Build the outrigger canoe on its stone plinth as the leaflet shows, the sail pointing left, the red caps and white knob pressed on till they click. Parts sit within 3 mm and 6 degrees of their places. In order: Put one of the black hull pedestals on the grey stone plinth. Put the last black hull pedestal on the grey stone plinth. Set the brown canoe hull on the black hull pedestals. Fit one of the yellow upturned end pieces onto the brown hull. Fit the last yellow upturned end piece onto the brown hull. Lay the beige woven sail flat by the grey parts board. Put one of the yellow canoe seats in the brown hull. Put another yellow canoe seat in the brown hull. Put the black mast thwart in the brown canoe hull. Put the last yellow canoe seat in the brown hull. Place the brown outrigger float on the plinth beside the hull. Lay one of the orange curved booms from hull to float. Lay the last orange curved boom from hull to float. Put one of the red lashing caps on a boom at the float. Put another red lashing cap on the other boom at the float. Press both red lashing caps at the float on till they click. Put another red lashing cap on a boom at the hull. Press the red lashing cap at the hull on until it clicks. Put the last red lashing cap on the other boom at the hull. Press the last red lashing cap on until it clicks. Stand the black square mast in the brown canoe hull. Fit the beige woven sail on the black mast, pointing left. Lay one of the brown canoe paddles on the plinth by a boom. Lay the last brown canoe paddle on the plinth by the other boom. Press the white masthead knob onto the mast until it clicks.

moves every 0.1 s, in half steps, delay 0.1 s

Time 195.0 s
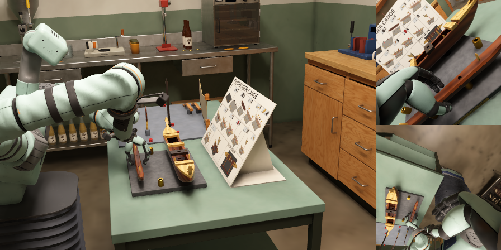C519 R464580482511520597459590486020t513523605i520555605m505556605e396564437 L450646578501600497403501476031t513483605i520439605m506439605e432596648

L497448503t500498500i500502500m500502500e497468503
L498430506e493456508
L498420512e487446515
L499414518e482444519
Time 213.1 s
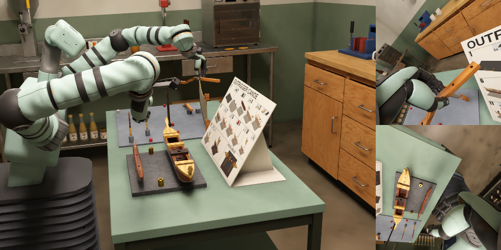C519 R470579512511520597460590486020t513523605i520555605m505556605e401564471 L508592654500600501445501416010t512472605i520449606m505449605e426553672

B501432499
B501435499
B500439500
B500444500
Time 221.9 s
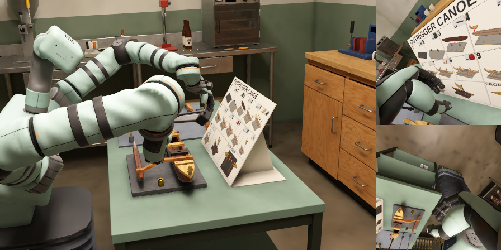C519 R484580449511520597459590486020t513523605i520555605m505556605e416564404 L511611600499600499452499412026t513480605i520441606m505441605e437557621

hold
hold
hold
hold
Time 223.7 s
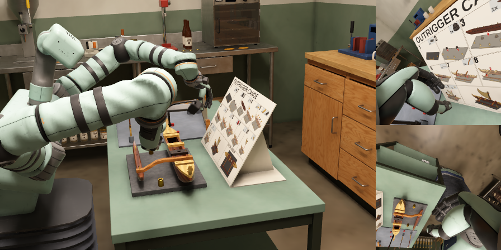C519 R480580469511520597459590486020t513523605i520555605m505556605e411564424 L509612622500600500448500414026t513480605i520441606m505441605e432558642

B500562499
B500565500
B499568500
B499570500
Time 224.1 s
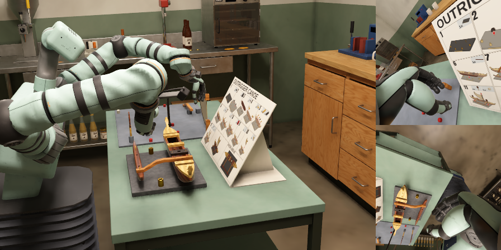C519 R474580495511520597459590486020t513523605i520555605m505556605e406564450 L503612649500600500448500415026t513480605i520441606m505441605e426558668

B500570500
B500568500
B499566500
B499564500
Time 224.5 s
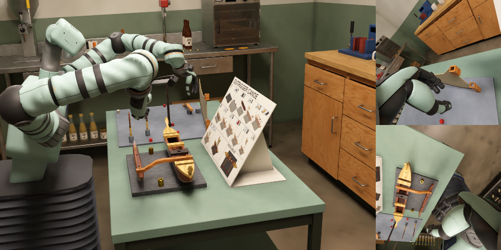C519 R467579526511520597460590486020t513523605i520555605m505556605e399564480 L496612679500600499448500415026t513480605i520441606m505441605e420558698

B500560500
B500555500
B500550500
B500543500
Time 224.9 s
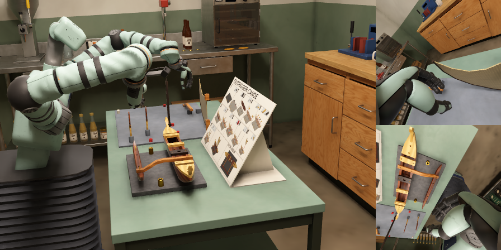C519 R462579552511520597460590486020t513523605i520555605m505556605e393564506 L491612705500600499448500415026t513480605i520441606m505441605e414558724

B500536499
B499528499
B499520500
B500512501
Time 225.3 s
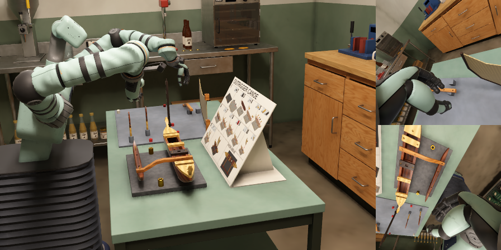C519 R458579568511520597459590486020t513523605i520555605m505556605e389564522 L487612721500600499448499415026t513480605i520441606m505441605e411558740

hold
hold
hold
hold
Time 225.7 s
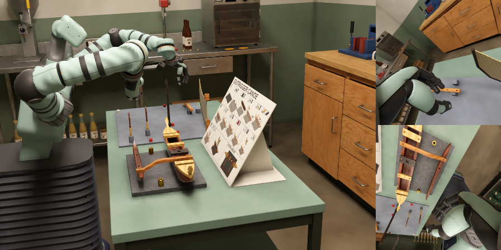C519 R458580571511520597459590486020t513523605i520555605m505556605e389564525 L486612724500600500448500415026t513480605i520441606m505441605e410558743

hold
hold
hold
hold
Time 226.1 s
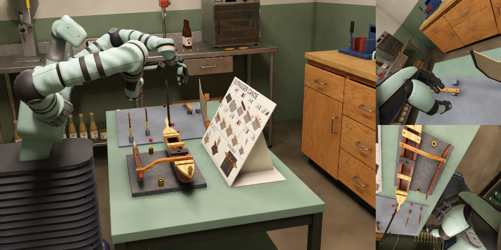C519 R457579570511520597460590486020t513523605i520555605m505556605e389564525 L486611724500600500448500415026t513480605i520441606m505441605e410558743

L500498515500508500500
L500502534500516500500
L503510551500522500500
L506516562500530500500
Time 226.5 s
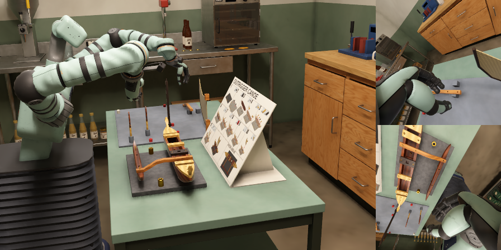C519 R458580570511520597459590486020t513523605i520555605m505556605e389564525 L487612727500600500443500418026t513480605i520441606m505441605e408559746

L505522564501534498500
L504526562501532498500
L504528562498532499500
L506532562498534499500
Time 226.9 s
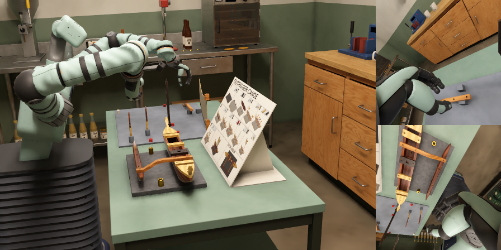C519 R458580570511520597459590486020t513523605i520555605m505556605e389564525 L488617740500600500425500434026t513480605i520441606m505441605e403565757

L505536558501534498500
L504538556501532498500
L504544549500532500500
L504548543500532500500
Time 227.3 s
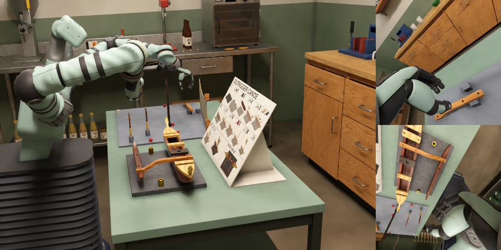C519 R457580570511520597459590486020t513523605i520555605m505556605e389564525 L490626753500600500411500455026t513480605i520441606m505441605e397572764

L501550530501528498500
L500546515499522498500
L498538506498512499500
L498528501500504500500
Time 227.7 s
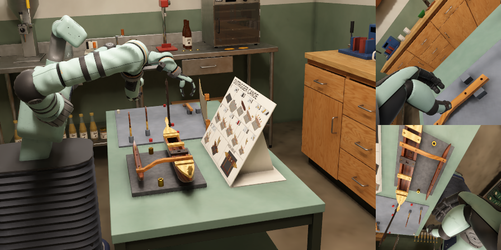C519 R458580570511520597459590486020t513523605i520555605m505556605e389564525 L491638760500600500403500476026t513480605i520441606m505441605e396580768

L498514499
hold
hold
hold
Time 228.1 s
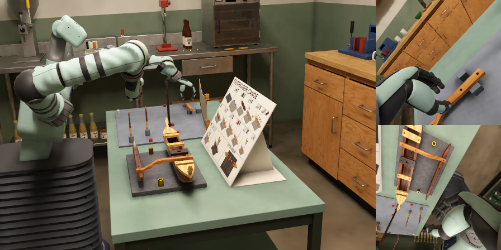C519 R457580570511520597459590486020t513523605i520555605m505556605e389564525 L491641760500600500403500477026t513480605i520441606m505441605e396581768

hold
L494508500
L492522498
L494524498
L496522501
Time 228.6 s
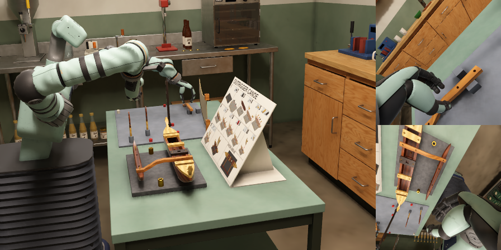C519 R457580570511520597459590486020t513523605i520555605m505556605e389564525 L490644759500600500403500477026t513480605i520441606m505441605e396582769

L498516501
L498510499
hold
hold
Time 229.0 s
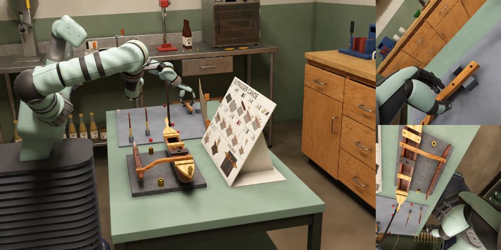C519 R458580570511520597459590486020t513523605i520555605m505556605e389564525 L490648759500600500403500477026t513480605i520441606m505441605e397584769

hold
Lt500493500i500506500m500506500
hold
Lt500493500i500506500m500506500
Lt500493500i500507500m500506500
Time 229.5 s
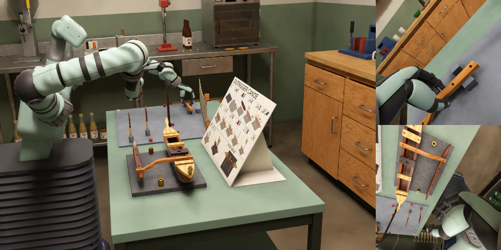C519 R458580570511520597459590486020t513523605i520555605m505556605e389564525 L490648759500600500403500477015t513474605i520446606m505446606e397584769

Lt500494500i500506500m500506500
Lt500497499i499502499m500502499
Lt501492497i499503498m500502498
Lt501488495i499505497m500504497
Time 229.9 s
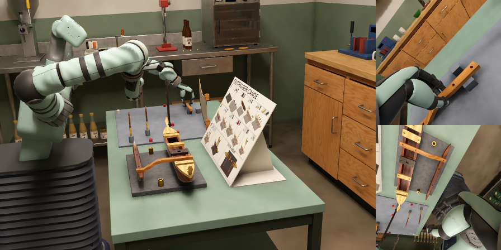C519 R457580570511520597459590486020t513523605i520555605m505556605e389564525 L490648759500600500403500477011t513473606i520449606m505449606e397584769

Lt501487495i499506498
Lt501488496m499505498
L498494499
L498488499
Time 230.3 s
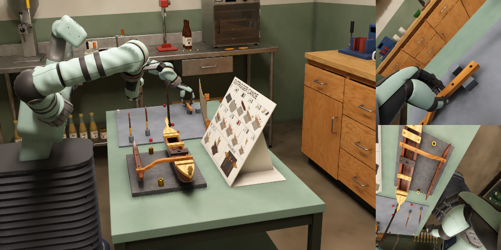C519 R458580570511520597459590486020t513523605i520555605m505556605e389564525 L490648759500600500403500477009t513471604i520449605m505449605e397584769

L498482501
L498478501
L496474499
L496474499
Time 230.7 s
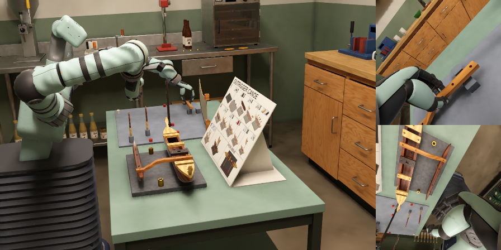C519 R458580570511520597459590486020t513523605i520555605m505556605e389564525 L490645759500600500403500477009t513471604i520449605m505449605e396583769

L498482501
hold
hold
L498496499
hold
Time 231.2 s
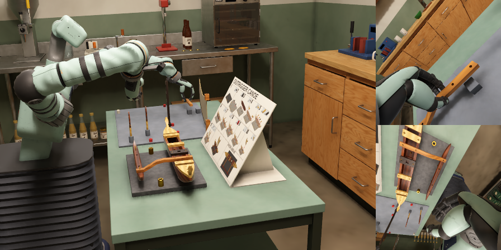C519 R458580570511520597459590486020t513523605i520555605m505556605e389564525 L490642759500600500403500477009t513471604i520449605m505449605e396582769

hold
L497476497500494500500
L498454493500486500500t501491497m500505498
L497432482500478500500i499505498
L496414472500472500500t500492498m500504499
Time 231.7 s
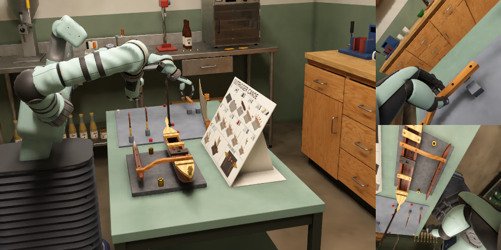C519 R458579570511520597459590486020t513523605i520555605m505556605e389564525 L490637759500600500404500472009t513471604i520449605m505449605e396579768

L495410463500470500500i499504499
L495412455502470501500t501492498
L495416446502468501500
L495422442500468500500t501493498
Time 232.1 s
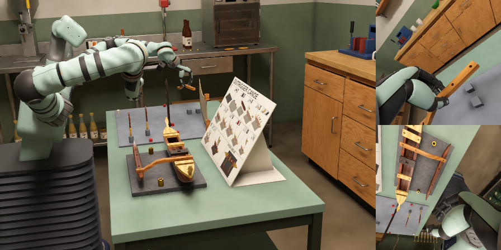C519 R457580570511520597459590486020t513523605i520555605m505556605e389564525 L490619751500600500413500452010t512471605i520449605m505449606e398570763

L495428436500470500500
L494432429502470501500
L493434427502470501500m500503498
L493438427500470500500
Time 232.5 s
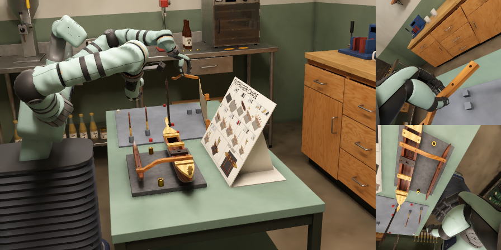C519 R458580570511520597459590486020t513523605i520555605m505556605e389564525 L489602735500600501429501430010t512472605i520449606m505449606e405557749

L494452431500472500500
L493468439500478500500
L495480455500484500500
L497490470500490500500
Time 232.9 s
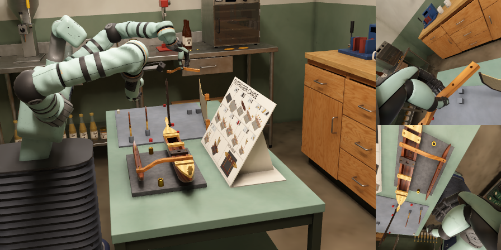C519 R458580570511520597459590486020t513523605i520555605m505556605e389564525 L489593721500600501442501418010t512472605i520449606m505449605e408552738

L496496486
hold
hold
L498496501
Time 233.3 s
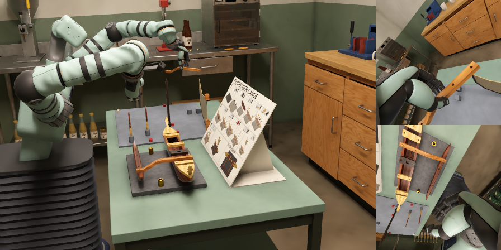C519 R458580570511520597459590486020t513523605i520555605m505556605e389564525 L489592717500600501446501416010t512472605i520449606m505449605e410551734

hold
B500497500
B500488500
B500476500
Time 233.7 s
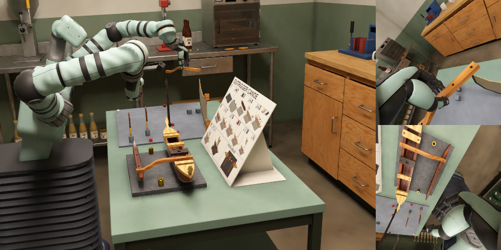C519 R458579570511520597460590486020t513523605i520555605m505556605e389564525 L489592717500600501446501416010t512472605i520449606m505449605e410551734

B500464499
B500453498
B499445499
L499496496502498501500 B499440499
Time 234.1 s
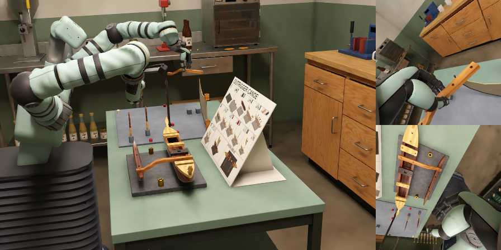C519 R460579556512520597459590486020t513523605i520555605m505556605e392564510 L492592702500600501445501416010t512472605i520449606m505449605e413551719

B500438498
B500439498
B500443499
B500449499
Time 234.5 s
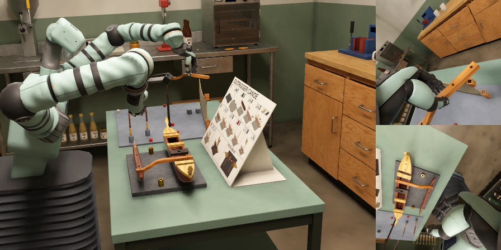C519 R465580528512520597459590487020t513523605i520555605m505556605e396564484 L498592674500600502446501416010t512472605i520449606m505449605e419551692

B499458499
B499469499
B500481499
hold
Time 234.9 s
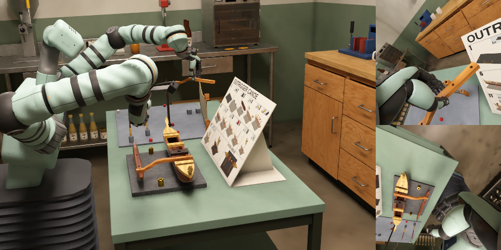C519 R469580508512520597459590487020t513523605i520555605m505556605e400564465 L502592655500600502446501416010t512472605i520449606m505449605e423551674

hold
hold
hold
hold
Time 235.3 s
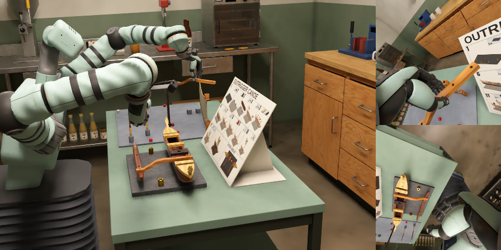C519 R469579508512520597459590486020t513523605i520555605m505556605e400564463 L502592655500600501446501416010t512472605i520449606m505449605e423551672

hold
hold
hold
hold
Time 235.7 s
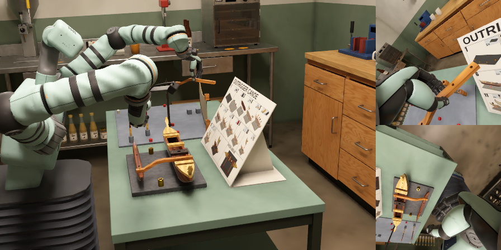C519 R469580507512520597459590487020t513523605i520555605m505556605e400564463 L502592654500600502446501416010t512472605i520449606m505449605e423551672

hold
L482498482500494500500
L468502461500484500500
L450510442501476498500
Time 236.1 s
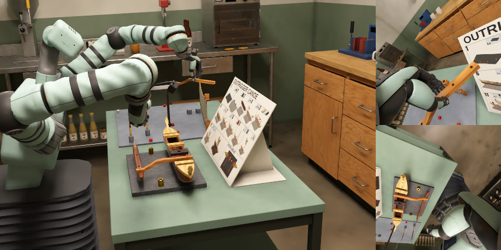C519 R469580508512520597459590487020t513523605i520555605m505556605e400564463 L500592651500600501449501414010t512472605i520449606m505449605e423549670

L440522428500470500500
L435530425500468500500
L435536423500468500500
L437540425500466500500
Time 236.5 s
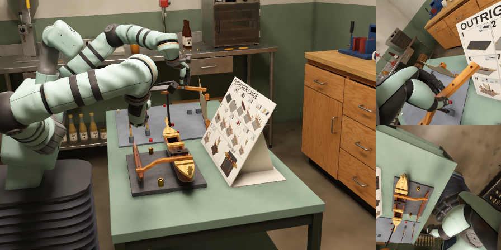C519 R469580507512520597459590487020t513523605i520555605m505556605e400564463 L488598635501600502469502405010t512472605i520449606m505449605e425547661

L437542425499466502500
L438546428499468502500
L441554431500468500500
L446564434500466500500e534546454
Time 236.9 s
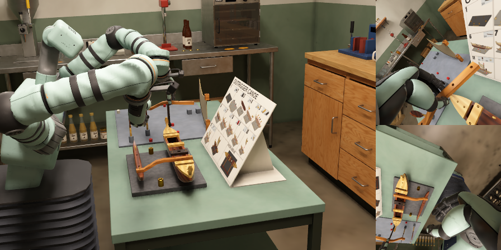C519 R469580507512520597459590487020t513523605i520555605m505556605e400564463 L476607620501600503490503401010t512472605i520449606m505449605e428549653

L452570442498468499500e538558463
L464572460498472499500e537564473
L476566476499478502500
L486552490499486502500
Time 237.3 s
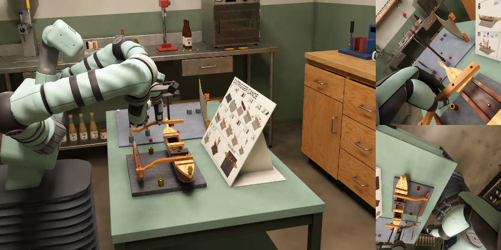C519 R469580507512520597459590487020t513523605i520555605m505556605e400564463 L467622608501600503514503401010t512472605i520449606m505449605e435560645

L494534498
L498516501
L498502501498500499500
hold
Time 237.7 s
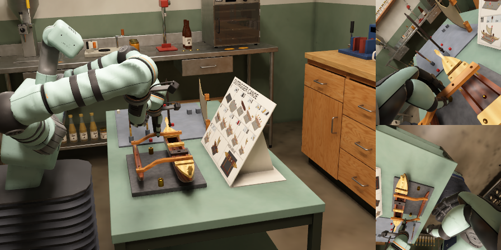C519 R469580507512520597459590487020t513523605i520555605m505556605e400564463 L466631606500600503520503402010t512472605i520449606m505449605e438566644

hold
L498500501497500497500
L497502503495498496500
L497504503
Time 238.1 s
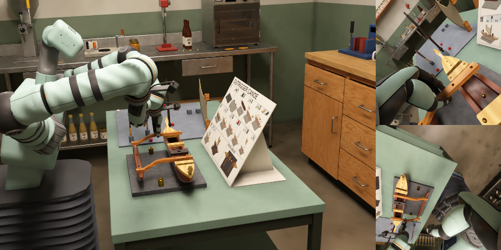C519 R469580507512520597459590487020t513523605i520555605m505556605e400564463 L466631606501600502520502402010t512472605i520449606m505449605e438567645

L499506502
L498506501
L498506501
hold
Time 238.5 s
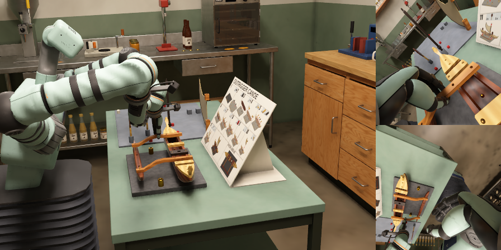C519 R469580507512520597459590487020t513523605i520555605m505556605e400564463 L466633606502600501521500402010t512472605i520449606m505449605e439568646

hold
hold
hold
L496504501
L496510501501500498500
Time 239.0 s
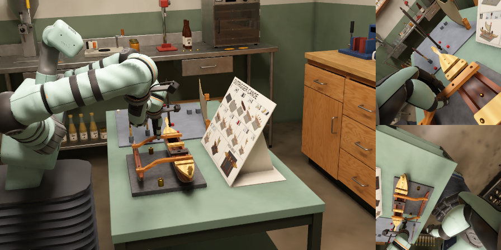C519 R469580507512520597459590487020t513523605i520555605m505556605e400564463 L466633606502600501521500402010t512472605i520449606m505449605e439569646

L498510501t500493498m500502500
L498510501
hold
L498500501
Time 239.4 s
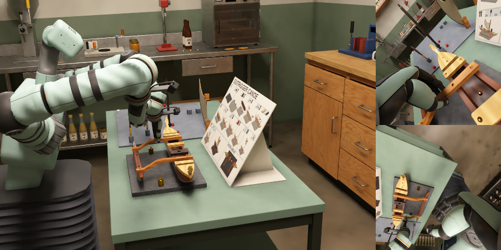C519 R469580507512520597459590487020t513523605i520555605m505556605e400564463 L466636606503600501521500402010t512472605i520449606m505448606e440571645

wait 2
Lt500495499i500503499
Lt500498500i500501500m500501500
Lt500501500i500499500m500499500
Lt500501500i500498500m500498500
Lt500502500i500498500m500498500
Lt500502500i500497500m500497500
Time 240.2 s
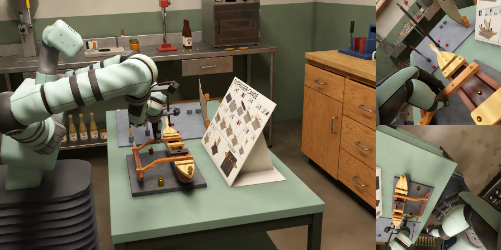C519 R469580507512520597459590487020t513523605i520555605m505556605e400564463 L466637606503600501521500402013t512473605i520447606m505447606e440571645

Lt500506500i500495500m500495500
hold
hold
Lt501501500
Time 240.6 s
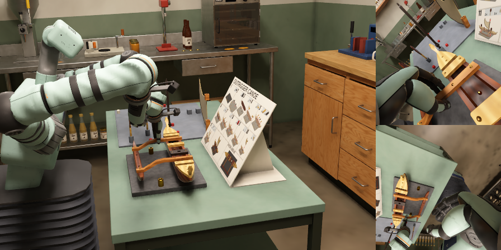C519 R469580507512520597459590487020t513523605i520555605m505556605e400564463 L465637606503600501521500402023t512478605i520443606m505442606e440571645

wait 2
L498494501
L498482501
L499468502500502500500t500501500i500499500
L501456504500512500500t500502500i500498500m500499500
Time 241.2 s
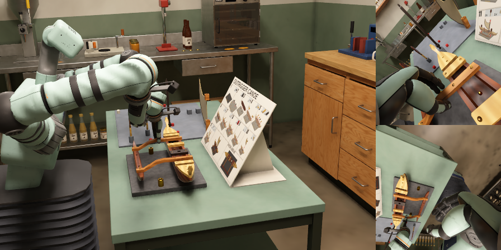C519 R469580507512520597459590487020t513523605i520555605m505556605e400564463 L466635606503600501521500402024t513479605i520442606m505442606e440570645

L500448508500524500500
L502446513500530500500
L507450519502532501500
L512452524502534501500
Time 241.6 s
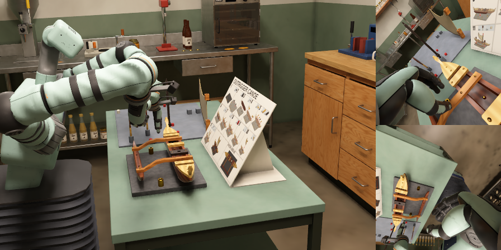C519 R469580507512520597459590487020t513523605i520555605m505556605e400564463 L467624608503600501502500400027t512480605i520440606m505441606e435559648

L513454527500536500500
L514456529500534500500
L514456531502534501500e483482537
L515458534502534501500e482484541
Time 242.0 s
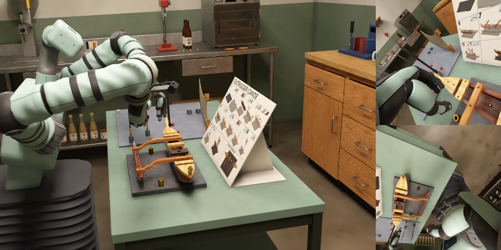C519 R469580507512520597459590487020t513523605i520555605m505556605e400564463 L470615613502600500479501402027t512481605i520440606m505441606e430553653

L518462537500534500500
L518466537500534500500
L518468539502534501500
L520468539502534501500
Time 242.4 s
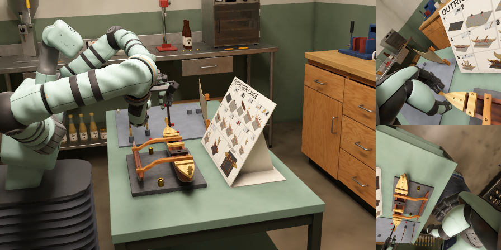C519 R469580507512520597459590487020t513523605i520555605m505556605e400564463 L474607621502600500451501413027t512481605i520440606m505441606e424548666

L520470539500534500500
L522470540501534498500
L521470542501534498500
L521470542500534500500
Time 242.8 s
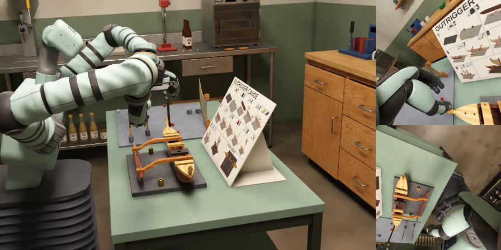C519 R469580507512520597459590487020t513523605i520555605m505556605e400564463 L479601629502600501432502426027t512481605i520440606m505441606e420548674

L521472542500534500500
L521474542500534500500
L521476544500534500500
L522478544500534500500
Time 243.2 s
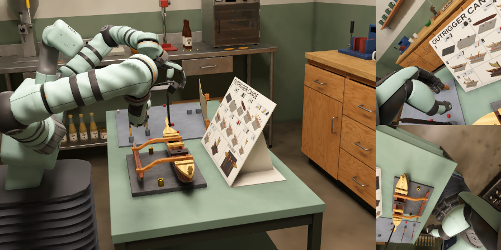C519 R469580507512520597459590487020t513523605i520555605m505556605e400564463 L485595639501600500413501450027t512481605i520440606m505441606e414551686

L522482544500532500500
L520486539501530498500
L515490534500524500500
L511492526500518500500
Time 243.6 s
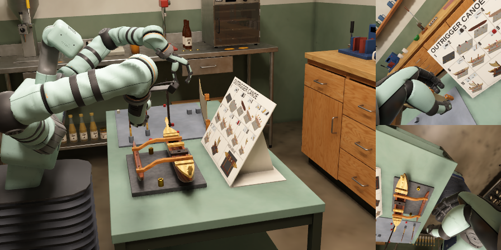C519 R469580508512520597459590487020t513523605i520555605m505556605e400564463 L489592647501600501405501470027t512481605i520440606m505441606e411554691

L508496517500512500500
L502498509499506498500
hold
L498496501500500500500
